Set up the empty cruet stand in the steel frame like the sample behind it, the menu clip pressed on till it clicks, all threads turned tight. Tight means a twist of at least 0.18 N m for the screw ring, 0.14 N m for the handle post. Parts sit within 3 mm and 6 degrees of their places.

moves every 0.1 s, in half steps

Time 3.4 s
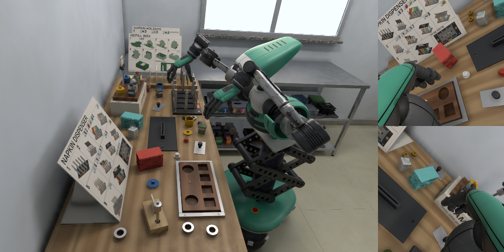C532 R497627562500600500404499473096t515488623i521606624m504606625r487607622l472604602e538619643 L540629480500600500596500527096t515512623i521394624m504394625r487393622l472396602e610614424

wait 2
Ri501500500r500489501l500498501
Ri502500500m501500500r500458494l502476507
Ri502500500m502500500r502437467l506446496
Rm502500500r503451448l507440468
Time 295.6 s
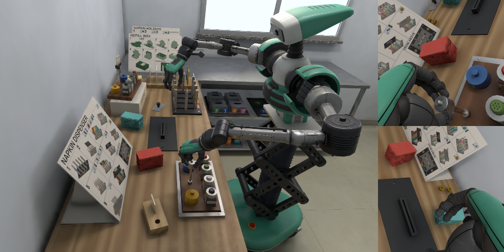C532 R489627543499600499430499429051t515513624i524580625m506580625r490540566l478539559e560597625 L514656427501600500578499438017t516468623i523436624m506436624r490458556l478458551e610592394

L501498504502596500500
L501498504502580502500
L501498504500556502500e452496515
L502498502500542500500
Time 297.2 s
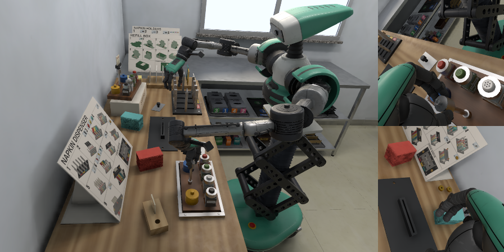C532 R489627543499600499430499429051t515513624i524580625m506580625r490540566l478539559e560597625 L513655427501600501457501410017t517468623i523436625m506437624r490458556l478458551e578592408

L504498499500538500500
L504498499498530500500
L504498499498520498500
L504498499498514498500
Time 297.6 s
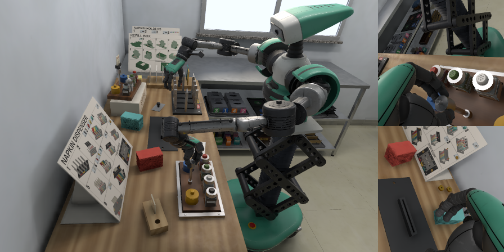C532 R489627544499600499430499429051t515513624i524580625m506580625r490540566l478539559e560597625 L513655428501600501438502422017t519468623i523436625m506437624r490457556l478458551e574592412

L502498500500500500500t497465483m500514494
hold
hold
hold
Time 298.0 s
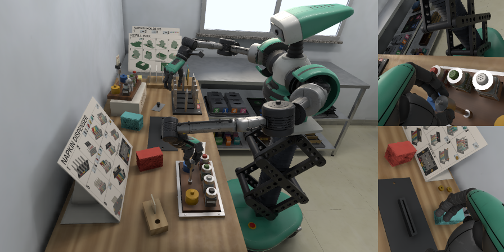C532 R489627543499600499430499429051t515513624i524580625m506580625r490540566l478539559e560597625 L513655428501600502437502422017t519468624i523436625m506438624r490457556l478458551e574592412

hold
Lt499469486i499516495m499513494
L504498499498502500500t497485495i499507498m500506498
Lt500501500i499500500m501500500
Li499499500m501499500
Lt500501500i500498500m500498500
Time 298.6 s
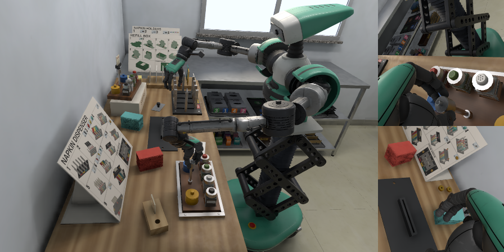C532 R489627544499600499430499429051t515513624i524580625m506580625r490540566l478539559e560597625 L513655428501600501436502423021t519471624i523435625m506437625r490457556l478458551e574592412

Lt500501500i500497500m500498500
Lt500502500i500496500m500496500
Lt498507500i500494500m500493500r500501502l500501501
Lt497506500i501496500r500502506l501502505
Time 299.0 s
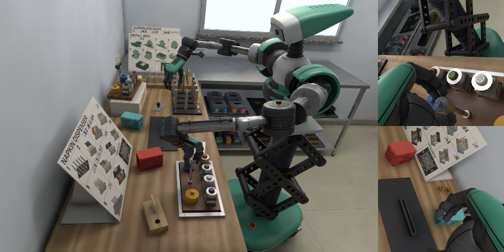C532 R489627544499600499430499429051t515513624i524580625m506580625r490540566l478539559e560597625 L513655428501600501436502423028t519474624i523430625m506432625r490458557l478459551e574592412

Lt497504500i501499500r500500505l500501504
R500494502t500505500i500496500m500496500 L500492500t498501500r500500503l500501503
R499480508i500495500m500495500 L500474500t498500500r500500502l500500502
R496464527500498502500t500505500i500495500m500495500 L498450500500496500500r500500502
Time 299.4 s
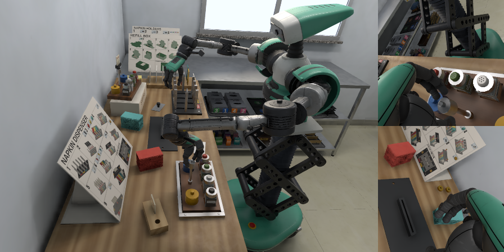C532 R489625545499600499430499429043t515517624i524576625m506576625r490540566l478539559e560596625 L513652428501600501436501423035t515478624i524429625m506428625r490459562l478460556e574591412

R489454564498496502500t500504500i500495500m500495500 L496428503500486500500i500499500r500500502l501500502
R483450599498494502500t500504500m500496500 L493416505500470500500r500500502e518470487
R478450622496492503500t499500500i500499500m500499500 L491422507500448500500l500500502e529470478
R477452626497490505500t500505499i500497499m500498499r500500499l501500499 L487434508500430500500r500500501e542476470
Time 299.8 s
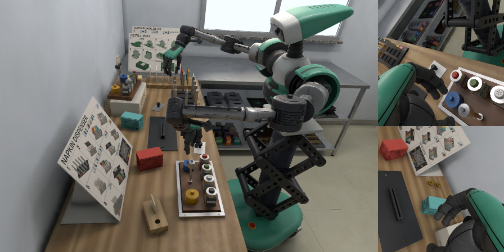C532 R485615565497600497434496425037t515520624i524572625m506572625r490540566l478539559e566594631 L511636429501600501459501409035t515478624i524428625m506428625r490459565l478460559e578586409

R477452628497490505500t500499500i500499500m501500500r501500500l501500500 L485444506500422500500r500501501l500500501e550480467
R478458622499490504500t501504500i500498500m500498500r500500499 L487450506500422500500
R479464612498492502500t501509498i499496499m500495499r500500497l500500498 L487452506500422500500r500501501
R484476591498494502500t500500501i500501500m500500501r500500501l500500501 L487452506500422500500
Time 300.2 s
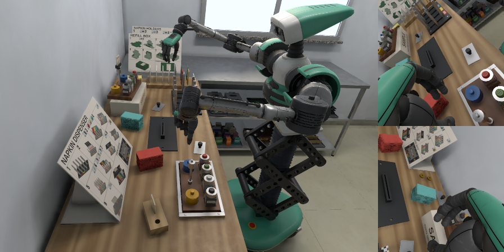C532 R481606589494600495439492421026t516527623i523568624m506569624r490540564l479539558e570592634 L508626430501600500514500401035t515478624i524428625m506428625r490460566l478461559e588582402

R490492558t499497501m500502501r500500501l500500501 L487454506500422500500
R494506531t499495501 L489454508500424502500
Rm500501500 L489454508500424502500e546484486
Re500496500 L487452506500422500500e537486491
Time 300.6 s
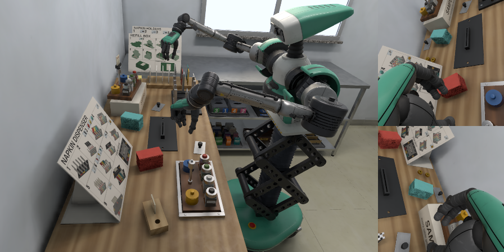C532 R480607595494600494440492421034t515522624i524571625m506571626r490540566l479539560e571593635 L506618431500600500558500419035t515478624i524428625m506428625r490460566l478461559e598580398

L485448508502422500500e525484495
L485446508502424500500
L485448508500432500500
L485454508500444500500
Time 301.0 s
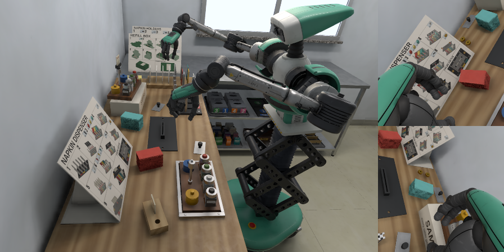C532 R480607595494600495439492421034t515522624i524571625m506571626r490540566l479539560e571592635 L503607433501600500591500460035t515478624i524428625m506428625r490460566l478461559e602577397

L489474506500460500500
L494492503500476500500
hold
L500500500500496500500
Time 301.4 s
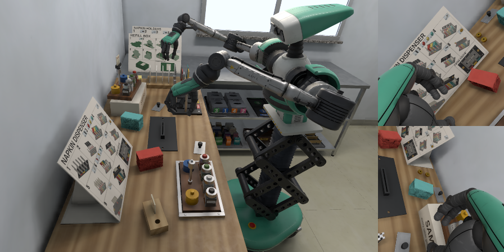C532 R480607595494600495439492421034t515522624i524571625m506571626r490540566l479539560e571592635 L501604433500600500598500479035t515478624i524428625m506428625r490460566l478461559e601575398

hold
hold
B500499500
B500494502
B499487506
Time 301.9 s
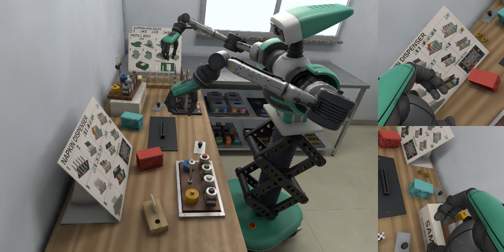C532 R480607595494600495440492421034t515522624i524571625m506571626r490540566l479539560e571592635 L501604434500600501598500480035t515478624i524428625m506428625r490460566l478461559e601575399

B498479510
B498471513
B498464517
B498458520
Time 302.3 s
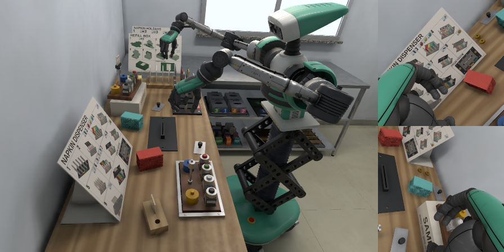C532 R478607600494600495442492419034t515522624i524571625m506571626r490540566l479539560e566592644 L504604439500600501598500482035t515478624i524428625m506428625r490460566l478461559e605575409

B498452522
B497447524
L499498504 B497443526
B497441527
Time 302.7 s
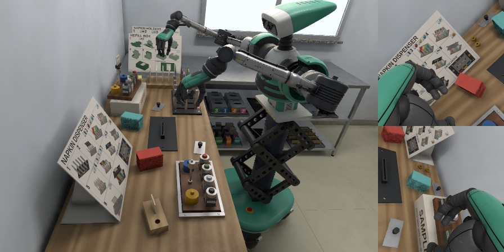C532 R472607610494600494447492415034t515522624i524571625m506571626r490540566l479539560e557592661 L508604451501600501599500489035t515478624i524428625m506428625r490460566l478461559e612575429

B497439528
B497438529
B497438529
B497440528
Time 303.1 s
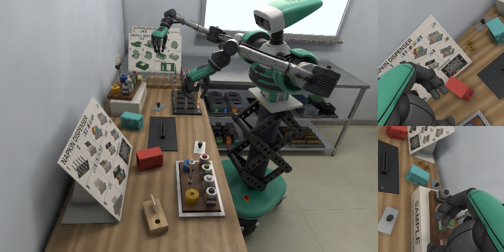C532 R464607622495600494454492411034t515522624i524571625m506571626r490540566l479539560e545592680 L513604467500600500600500497035t515478624i524428625m506428625r490460566l478461559e618575453

B497443526
B498447524
B498452522
B498457520
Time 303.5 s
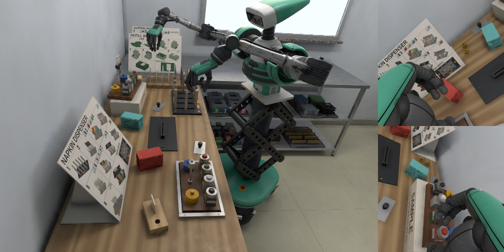C532 R455607634495600493462492408034t515522624i524571625m506571626r490540566l479539560e533592695 L517604483500600500600500505035t515478624i524428625m506428625r490460566l478461559e622575474

B497463517
B498470513
B499478510
B499486507
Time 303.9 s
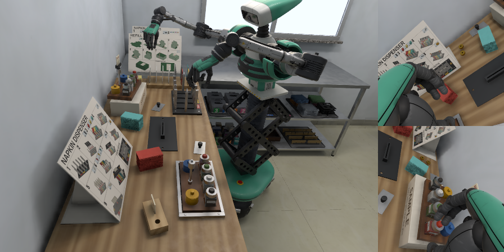C532 R450607640495600493465492407034t515522624i524571625m506571626r490540566l479539560e525592704 L518604491500600500600500509035t515478624i524428625m506428625r490460566l478461559e624575487

hold
hold
hold
hold
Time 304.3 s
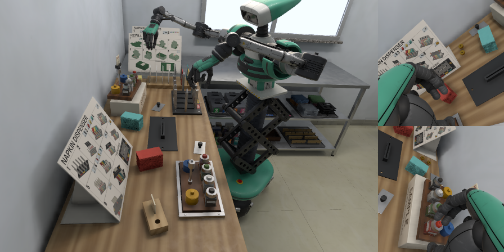C532 R450607640495600493466492406034t515522624i524571625m506571626r490540566l479539560e524592705 L518604492500600501600500510035t515478624i524428625m506428625r490460566l478461559e624575489

hold
hold
hold
hold
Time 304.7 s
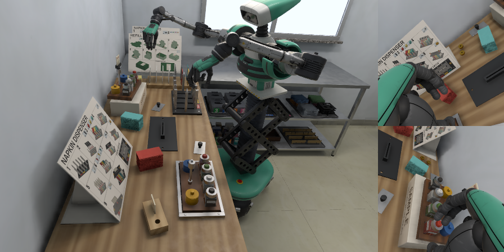C532 R449607640495600493466492406034t515522624i524571625m506571626r490540566l479539560e524592705 L518604492500600500600500510035t515478624i524428625m506428625r490460566l478461559e624575489

hold
R500510500e495518497 L500510500e495524495
R498524500e491544493 L498524500e489552491
R498544498502500498500e486568490 L498544498502500498500e484576488
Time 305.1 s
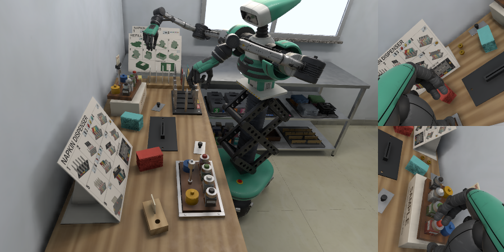C532 R450609640495600493466492406034t515522624i524571625m506571626r490540566l479539560e524596704 L518606492500600500600500510035t515478624i524428625m506428625r490460566l478461559e623579488

R496554499e487576492 L496554499e484584488
R498558498e489576495 L496558499e488582489
R500550500e490568497 L500550500e489574491
R502542500e490562497 L502542500e489568491
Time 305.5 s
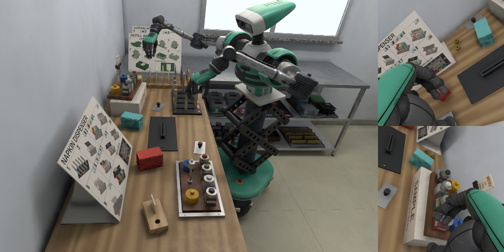C532 R449621639496600494466493406034t515522624i524571625m506571626r490540566l479539560e521611703 L517618492501600501600499510035t515478624i524428625m506428625r490460566l478461559e621596485

R500538500e487560496 L502540500e489564491
R500542500e487562496 L500542500e489564491
R500542500e487562496 L500542500e487564492
R500538500e487558496 L500538502e487562492
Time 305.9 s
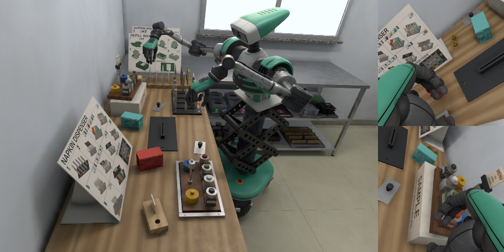C532 R449630640496600494466493406034t515522624i524571625m506571626r490540566l479539560e519624703 L518627492501600501600499510035t515478624i524428625m506428625r490460566l478461559e619610484

R502538500e487558496 L502538500e487562492
R502534500e487558496 L502536500e487562492
R502536500e485562494 L502538500e487566492
R502530502e483564492 L502532502e483568492
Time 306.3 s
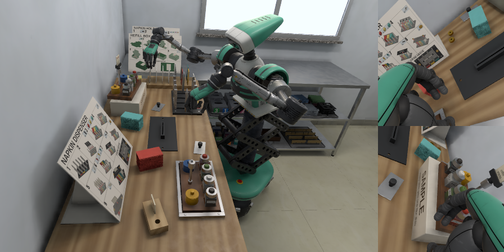C532 R449638640496600494466493406034t515522624i524571625m506571626r490540566l479539560e517637702 L518635492501600501600499510035t515478624i524428625m506428625r490460566l478461559e616623482

R502518502e480558489 L502520502500500500500e479564493
R502500502498500502500e486534488 L504502501e481542496
R497502506500500500500 L493510505e500500500
Le504498499
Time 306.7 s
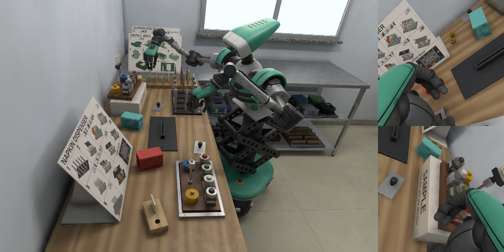C532 R450639640495600494466492406034t515522624i524571625m506571626r490540566l479539560e515641702 L519635492500600500600500510035t515478624i524428625m506428625r490460566l478461559e614629482

hold
R496504501
hold
R496502501
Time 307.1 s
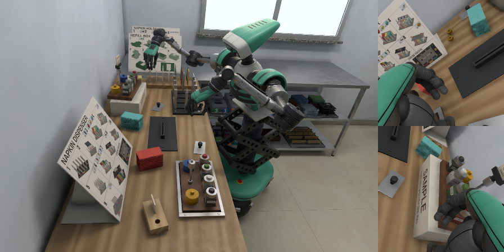C532 R450639640495600494465493406034t515522624i524571625m506571626r490540566l479539560e515641702 L519637492501600501600499510035t515478624i524428625m506428625r490460566l478461559e615628482

Re505488509
hold
R498502502e508484513
Re505488509
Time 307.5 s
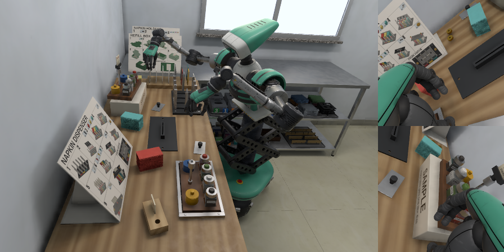C532 R449639640496600494466493406034t515522624i524571625m506571626r490540566l479539560e516639703 L518637492501600501600499510035t515478624i524428625m506428625r490460566l478461559e615628482

hold
hold
hold
R500500500
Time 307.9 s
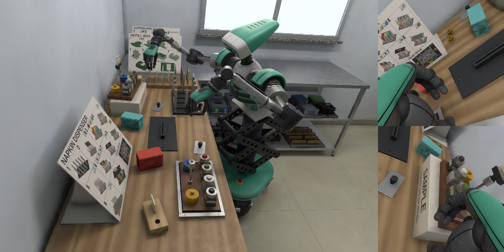C532 R449639640496600494466493406034t515522624i524571625m506571626r490540566l479539560e516638704 L518637492501600501600499510035t515478624i524428625m506428625r490460566l478461559e615628482

Re505484509
Re513468518
Re515460522
Re512466516
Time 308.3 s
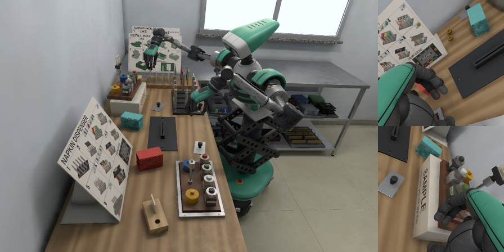C532 R449639640496600494466493406034t515522624i524571625m506571626r490540566l479539560e518633707 L518637492501600501600499510035t515478624i524428625m506428625r490460566l478461559e615628482

Re512470515
Re512470513
Re512474511
Re509472509
